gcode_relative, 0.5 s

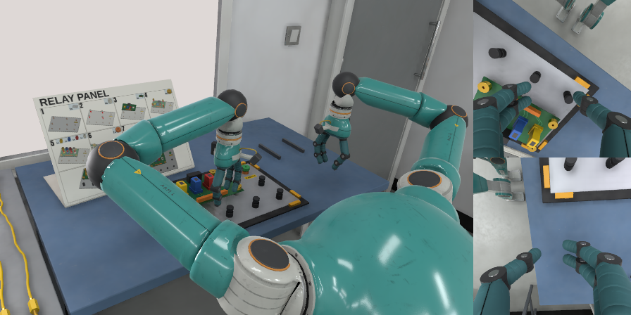R 417 -311 118, 0 1 -100, 100 0 0, 30, tips 0 -24 146, 12 23 147, -12 23 146. L 444 47 103, 1 -1 -100, -51 86 -1, 60, tips 0 39 146, 12 -38 147, -12 -38 146. Base. Camera -208 529 623, 70 -55 -46, -58 -81 8

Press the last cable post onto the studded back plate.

T1 G91 G1 X0.0 Y0.0 Z0.0 A0.0 B0.0 C0.0 S29.9
T2 G91 G1 X-5.2 Y46.6 Z13.3 A0.0 B0.0 C0.0 S60.0
